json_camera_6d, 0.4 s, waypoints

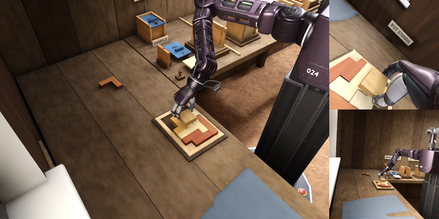R 76 14 982, 1 70 71, -83 40 -39, 50, tips 12 7 105, 20 70 105, 5 70 105, -8 35 47, -18 35 43. Base. Camera 795, -1 -70 -72
{"arm": {"position": [0.076, 0.014, 0.982], "rotation": [0.557, 0.587, -0.587, -0.831, 0.401, -0.386], "gripper": 0.050, "thumb": [0.012, 0.007, 0.105], "index": [0.020, 0.070, 0.105], "middle": [0.005, 0.070, 0.105], "ring": [-0.008, 0.035, 0.047], "little": [-0.018, 0.035, 0.043]}, "base": [0.000, 0.000, 0.000]}

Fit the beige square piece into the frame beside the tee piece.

{"arm": {"position": [0.080, -0.036, 1.050], "rotation": [0.577, 0.580, -0.575, -0.817, 0.417, -0.399], "gripper": 0.036, "thumb": [0.014, 0.026, 0.102], "index": [0.019, 0.059, 0.104], "middle": [0.005, 0.060, 0.103], "ring": [-0.009, 0.035, 0.047], "little": [-0.018, 0.035, 0.043]}, "base": [0.000, 0.000, 0.000]}
